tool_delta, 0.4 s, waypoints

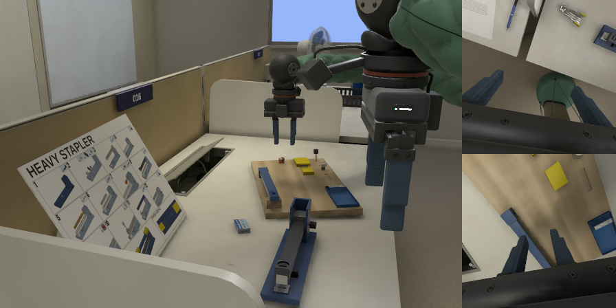R 156 354 1268, 3 100 -1, 96 -3 -29, 36. L 165 189 456, 0 100 0, 16 0 99, 110. Camera 500, 0 30 95, 100 0 0

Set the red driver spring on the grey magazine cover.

R652465549500500500500 L500501500500500500500
